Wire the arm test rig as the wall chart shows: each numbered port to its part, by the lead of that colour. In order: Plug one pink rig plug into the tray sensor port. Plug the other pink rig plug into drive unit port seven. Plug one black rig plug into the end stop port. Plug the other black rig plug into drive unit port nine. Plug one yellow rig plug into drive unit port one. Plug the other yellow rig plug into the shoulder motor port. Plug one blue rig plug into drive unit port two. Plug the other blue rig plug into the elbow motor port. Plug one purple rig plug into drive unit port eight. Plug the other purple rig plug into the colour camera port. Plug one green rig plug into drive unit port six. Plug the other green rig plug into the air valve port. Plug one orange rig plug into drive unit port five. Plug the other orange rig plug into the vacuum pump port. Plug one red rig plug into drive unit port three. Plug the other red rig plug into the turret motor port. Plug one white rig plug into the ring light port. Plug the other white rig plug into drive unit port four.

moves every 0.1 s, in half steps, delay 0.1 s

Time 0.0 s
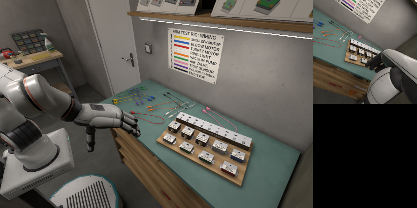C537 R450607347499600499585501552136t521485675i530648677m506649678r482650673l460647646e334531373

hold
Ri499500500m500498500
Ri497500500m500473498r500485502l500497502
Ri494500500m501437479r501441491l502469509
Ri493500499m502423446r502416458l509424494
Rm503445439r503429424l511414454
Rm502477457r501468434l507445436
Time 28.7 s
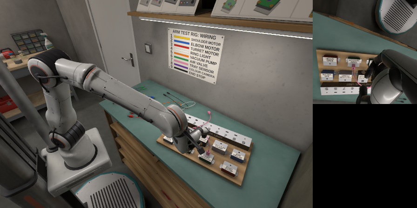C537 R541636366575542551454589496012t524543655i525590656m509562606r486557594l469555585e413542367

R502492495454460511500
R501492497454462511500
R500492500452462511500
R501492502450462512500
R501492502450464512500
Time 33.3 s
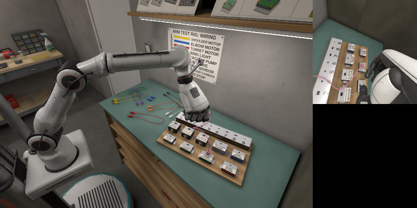C537 R538626396494596528553527420012t524543655i525590656m509562606r486557594l469555585e417558383

R563542591524452485500
R566540592522452482500
R566538592521454476500
R568534591521458471500
R571532589521460467500
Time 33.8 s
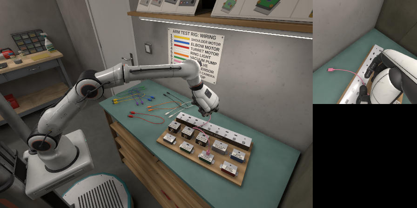C537 R555637423489591540586529459012t524543655i525590656m509562606r486557594l469555585e428570386

R574532586519462463500
R575532578517466459500
R568546566515474460500
R557566549514484466500
R532578526511494478500
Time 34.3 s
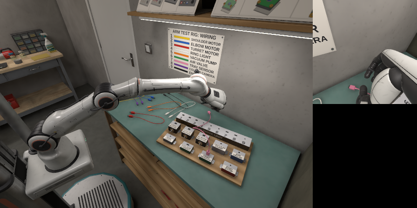C537 R575649444500587549600503493012t524543655i525590656m509562606r486557594l469555585e439587389

R511580508
R502572499
R499560498
R499542498
R497528499
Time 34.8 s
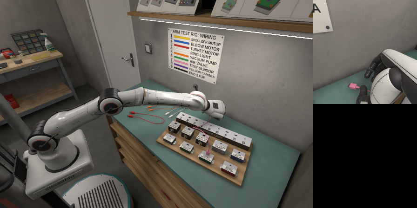C537 R578667447505585553600497495012t524543655i525590656m509562606r486557594l469555585e442594389

R497512499
hold
hold
hold
R498482501
R496462500
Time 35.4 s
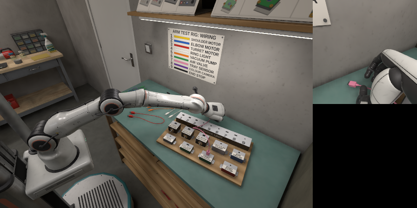C537 R578670447506585553600497494012t524543655i525590656m509562606r486557594l469555585e442595389

R491442496
R484434490
R471422483
R458414476
R450406469
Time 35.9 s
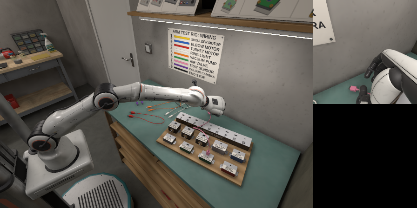C537 R575655445506584553600497494012t524543655i525590656m509562606r486557594l469555585e438585388

R445406468
R445406468
R449412470
R454422472
R458430476
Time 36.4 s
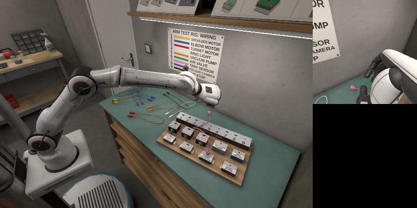C537 R561630437507584553600496493012t524543655i525590656m509562606r486557594l469555585e423564383

R465442480
R474454484
R480468488
R486476491
R491488496
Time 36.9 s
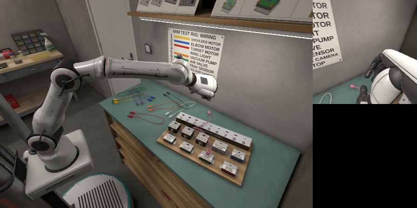C537 R553616432506585553600496494012t524543655i525590656m509562606r486557594l469555585e414556380

hold
hold
hold
B500499500
B502490500
B505477500
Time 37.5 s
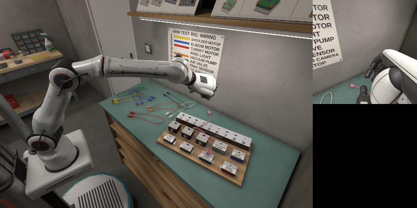C537 R552615431506585553600497494012t524543655i525590656m509562606r486557594l469555585e413555380

B508466500
B508466500
B505476501
hold
R492494506499500498500
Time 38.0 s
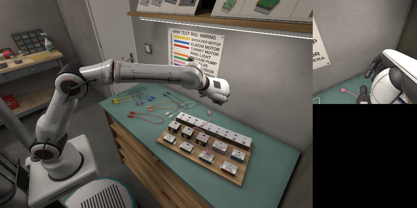C537 R563615419505585553600497495012t524543655i525590656m509562606r486557594l469555585e424555369

hold
R499500498
hold
hold
hold
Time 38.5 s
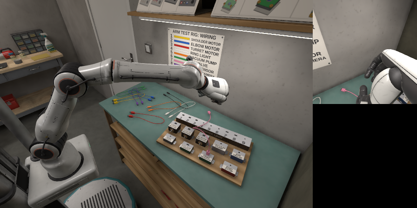C537 R562615421506585553600497495012t524543655i525590656m509562606r486557594l469555585e423555369

R504484507
R510468515
R517458527
R523458540497500499500
R532472558494500501500
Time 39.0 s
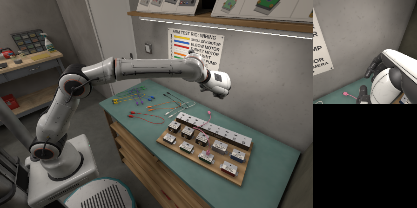C537 R566609425506585553600497495012t524543655i525590656m509562606r486557594l469555585e426557371

R539490570489502501500
R538528568484502499500
R529566555479502499500
R518596538479504499500
R509606522479504499500
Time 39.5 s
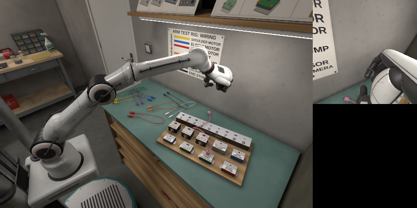C537 R575616441505592539600498494012t524543655i525590656m509562606r486557594l469555585e440574381

R505610513479504499500
R504612512482504500500
R504608512488502499500
R505606509
R503596505
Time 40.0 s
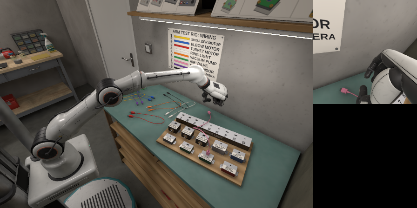C537 R577647444505597525600497491012t524543655i525590656m509562606r486557594l469555585e443582388

R500586504
R499568503
R498556501
R497542499
R497528499
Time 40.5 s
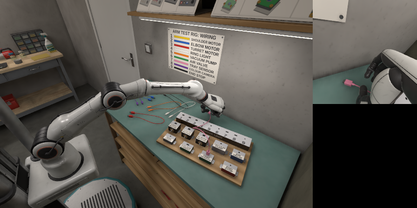C537 R577667445505597525600497492012t524543655i525590656m509562606r486557594l469555585e446587390

R499512498
R497504499
hold
R497498499498500501500
hold
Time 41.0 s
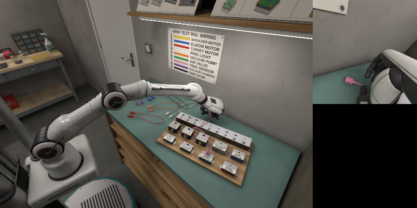C537 R577670445505597525600497492012t524543655i525590656m509562606r486557594l469555585e446588390

hold
Rt500501500i500499500
R498500501t500502499i500498499m500500499l501500499
R500504504t500501500i500499500m499500500l501500500
R499506507t500502499i500497499m500500499r500500499l501500499
R499504507t501507497i501493497m500500496r500500496l500501497
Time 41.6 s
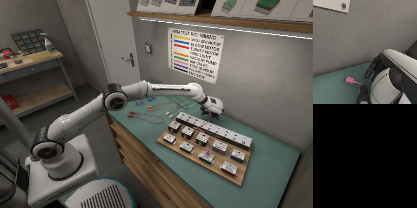C537 R578671446505597525600497492010t524544654i525589656m509562605r486557594l470555585e446590391

R499504507t500499500i500500501m500500499r500500499l500500499
R499506507t500498501m500500502r500500501l500500501
R499506507t499497502i499503502
R499504507
R499504507
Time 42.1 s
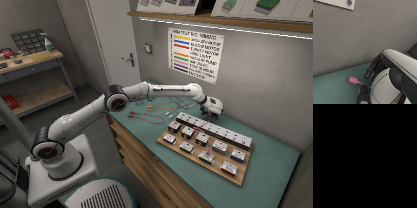C537 R578673448505597525600497492009t524545654i525588657m509562605r486557593l470555584e447592392

R499506507
R499506507
R499506507
R499506507
R497506508
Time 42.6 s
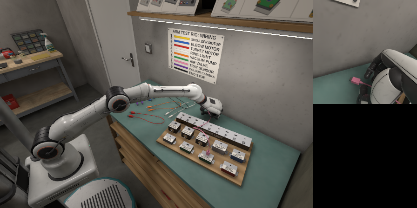C537 R578675451505597525600497492008t524545654i525588657m509562605r486557593l470555584e448595393

R497504508
R499504507499500498500
R499506507
R500504509
R500500509
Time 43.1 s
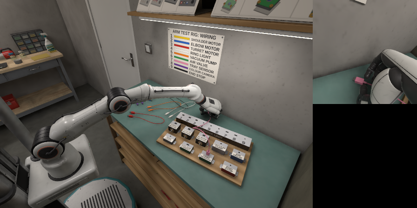C537 R578678453505597524600497492008t524545654i525588657m509562605r486557593l470555584e448597395

R497500508
R497502508
R500502509
R499502507
hold
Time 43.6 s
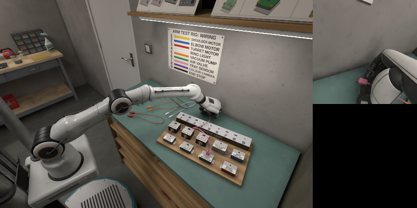C537 R579678456505597524600497492008t524545654i525588657m509562605r486557593l470555584e449600396

hold
hold
Rt500506500i500495500
hold
Ri500495500
Rt500499500
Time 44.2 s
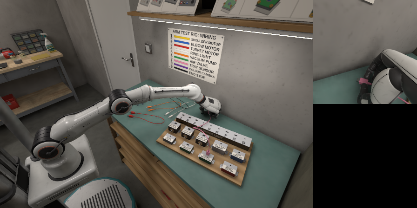C537 R579679456505597524600496492002t524550655i525585657m509562605r486557593l470555584e449600396

Rt501505497i501492496m500500498r500500498l501500499
Rt502513493i503485492m500499495r500500496l501501496
Rt503520490i504481489r500500496
Rm500500495r500500496l501501496
Rt503520490i504481489m500500495r500500496l501501497
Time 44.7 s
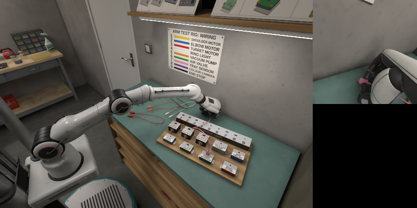C537 R579679456505597524600496492000t524551654i526582656m509561601r486557590l470556581e449600396

Rr500501496l501501497
Rm500500496r500501496l500501497
Rm500500496r500501496l500501497
R498494496
R497488495m500501496r499501496l500501497
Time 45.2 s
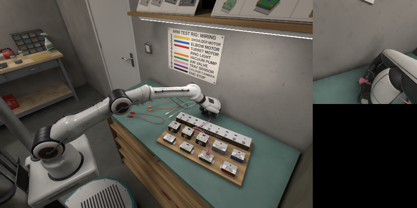C537 R579678456505597524600496492000t525551654i526582656m509561594r486558584l470558576e449600396

R495480491
R494474489
R494470485m500502498r500502498l500501499
R494468485
R494476488
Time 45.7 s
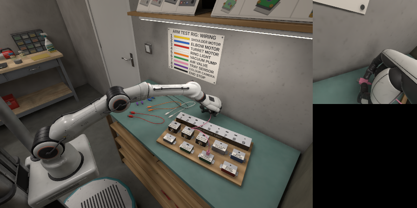C537 R578673453506597524600496492001t525551654i526582656m509563590r486559580l469560573e447596395

R497488495
hold
hold
hold
R495480491
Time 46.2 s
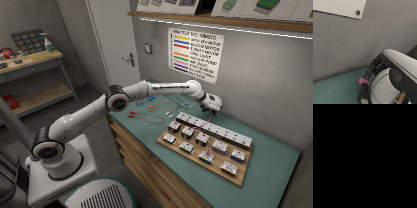C537 R578671453506597524600496492001t525551654i526582656m509564589r486560579l469560573e447594394

R492462484
R491442478
R489434474
R488420468
R487406462
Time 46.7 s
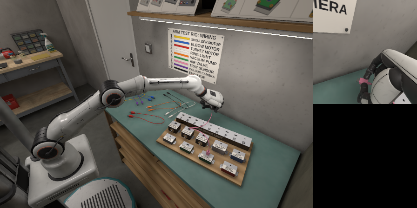C537 R576658447506597524600496491001t525551654i526582656m509564589r486560579l469560573e444585391

R484394456
R483390455
R484392456
R485396458
R487408462
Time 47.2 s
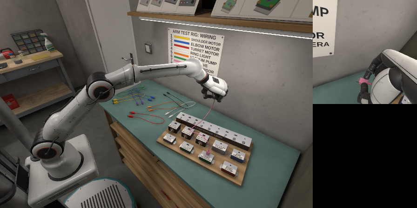C537 R573630436506597524600496491001t525551654i526582656m509564589r486560579l469560573e438572385

R488418468
R491434473
R491446478
R492462484
R494472489
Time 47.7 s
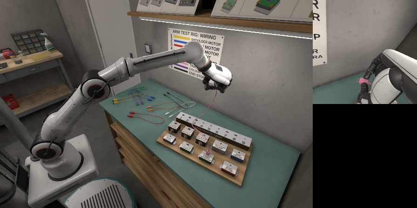C537 R570611428506597524600496491001t525551654i526582656m509564589r486560579l469560573e435568381

R496486493
hold
R497498499
hold
hold
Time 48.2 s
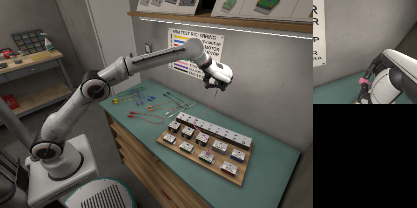C537 R570609427506597524600496491001t525551654i526582656m509564589r486560579l469560573e435568381

hold
R496498500
R493498499 B502499500
R489498501 B503497500
R488498502 B504496500
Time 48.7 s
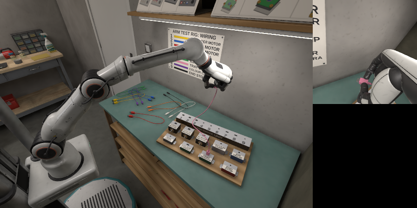C537 R570609427506597524600496491001t525551654i526582656m509564589r486560579l469560573e435568381

R485498501 B505495500
R480496501 B506494500
R479498502 B507493500
R477498503 B508493500
R475498504 B509492500
